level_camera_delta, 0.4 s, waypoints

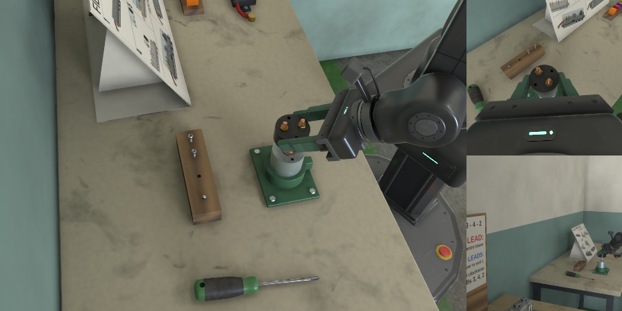R 124 597 476, -71 62 33, 42 0 91, 58. Camera 731, 3 82 58, 100 -4 0

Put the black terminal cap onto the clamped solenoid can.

R503504500500501500488
